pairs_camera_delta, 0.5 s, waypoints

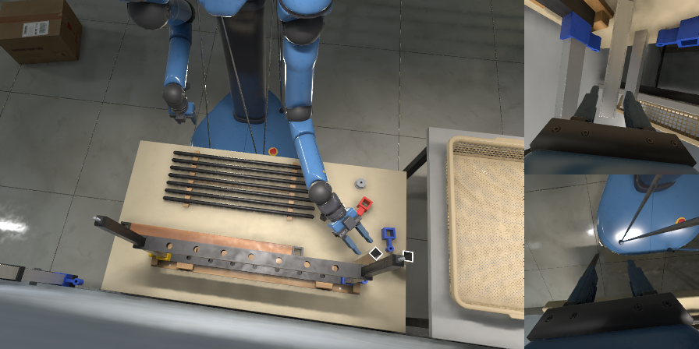R -309 -224 1547, 3 27 96, 100 4 -4, 54. L 327 230 1222, 63 77 8, 75 -63 21, 46. Base. Camera 2010, -2 -33 -94

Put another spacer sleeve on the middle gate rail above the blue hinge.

R: position x=+0 y=-1 z=+1 rotation rx=+0.2 ry=+0.0 rz=+0.0 | L: position x=+24 y=+38 z=+30 rotation rx=-0.3 ry=-0.4 rz=+0.1 | base forward=+0 left=+0 turn_left=+0.0
